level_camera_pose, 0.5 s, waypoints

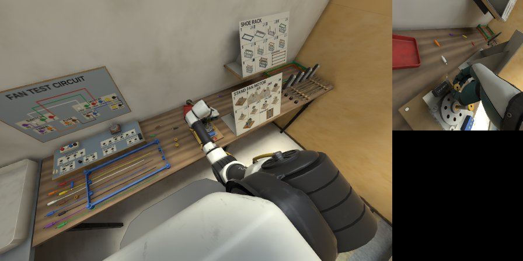R 81 661 543, -1 100 -1, 64 1 77, 11, tips 17 35 123, 23 61 124, 5 61 123, -10 40 64, -21 39 57. Base. Head -29 55. Camera 1553, 0 82 57, 100 0 0
R520665386499600499564501577011t500500500i500500500m500500500r500500500l500500500 B500500500 E500500

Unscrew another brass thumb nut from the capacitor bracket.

R521665386500600500469500595000t500524490i498490497m500490496r500500496l500501496
